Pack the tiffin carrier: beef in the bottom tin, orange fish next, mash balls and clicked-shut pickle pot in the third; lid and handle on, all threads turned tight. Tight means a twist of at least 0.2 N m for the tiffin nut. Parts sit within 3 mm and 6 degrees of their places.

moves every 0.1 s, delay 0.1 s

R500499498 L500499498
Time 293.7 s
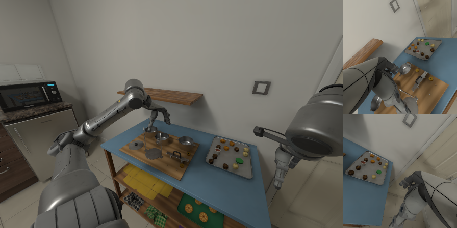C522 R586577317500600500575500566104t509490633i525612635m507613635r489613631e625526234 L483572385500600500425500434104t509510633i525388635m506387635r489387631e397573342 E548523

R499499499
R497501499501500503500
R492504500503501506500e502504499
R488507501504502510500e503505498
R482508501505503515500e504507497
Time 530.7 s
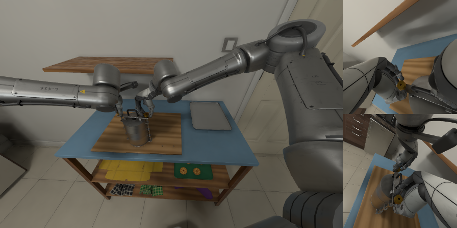C538 R469583359500600500412500547027t515529634i526572636m507573636r489543571e577510336 L435584363500600500561500421027t515471634i526428635m507428635r489456571e378520290 E486538

Rt501504500i500495500m500495500 L501498499t501496500i500503500m500503500
Ri500494500m500494500 L501499499499500500500t501495500i500504500m500504500
R501500499t501504500i500494500m500494500 Li500504500m500504500
R501500500500501500500t500499500i500498499m500498499 Lt501496500i500502500m500499500
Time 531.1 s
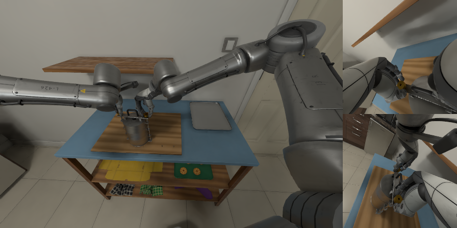C538 R469583359500600500412500548020t515532634i526568636m507569636r489543571e577510336 L435584363500600500561500421021t516467634i526430635m507430635r489456571e378519290 E486538

Rt500506498i499496498m500497498r500500499 L501499499500501500500t500498500m500501500
R501500499500502500500t501512497i499494498m500494497r500500497 L501499499500502500500t501492498i499504499m500504499r500500498
R501500499500504500500t501516496i498491498m499492497 L500499499500505500500t501488496i499506498m500508497r500500497
R501499499500510499500t501515496r500500497 L500499499500517500500t501490497i499505499m500505498r500500497
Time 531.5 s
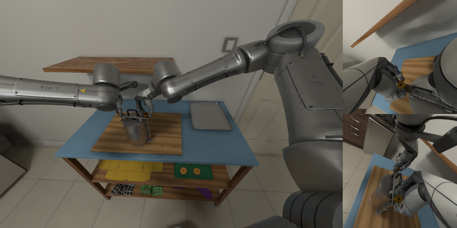C538 R469584359500600500413500550018t516533634i526567636m507568635r489544569e577510336 L435583363500600499559499420019t516466634i526431635m507430635r489456570e378519290 E486538

R500499499501517499500t501515496i498491497r500500497e492500502 L500499499501530500500t501490497i499506499m500506498r500500497
R500499499501525500500t501514496r500500497 L499498499501538499500t501490497r500500497
R500499499500531500500t501514496r500500497e482497503 L499498500500541499500t501488497i499506498m499507498r500500497e477506476
R501499499500537500500t501515495r500501497 L500498501500543499500t501486496i499507498r500500497
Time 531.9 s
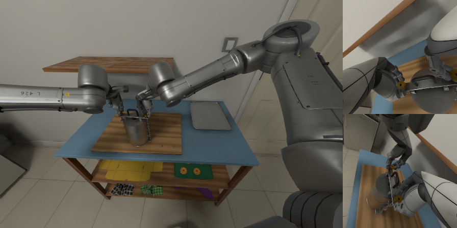C538 R469583360500600500430500572018t516533634i526567636m506567635r489544566e575510336 L435583363500600499520499402018t516466634i526432636m507431635r489456566e371522284 E486538

R501499498500540500500t501515495r500501497 L501497501501544499500t501484495m500507497r500499497
R501499498501542500500t501515495r500501497e461490501 L501498500501544499500t501484495i499507498r500499497
R501499498501543499500t501514495 L502497499501543499500t501484495r500499497
R501499498500544499500t501514496r500501498 L502498498500541499500t501484496
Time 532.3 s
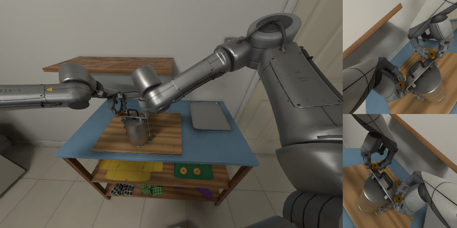C538 R469584359500600500480500598018t516533634i526567635m506567635r489545562e563507337 L435584363500600499459499409018t516466634i526432635m507432635r489455563e364523276 E486538

R501499498500544499500t501515496e453492496 L502498498500539500500t501484496r500499498
R500499498500543499500t500515496r500502499 L502498498501536500500t501485496
R500499498500542499500t500515496 L502499498501534500500t501484495r499499499
R500499499500542500500t500515496e460501494 L501499499500533500500t501484495
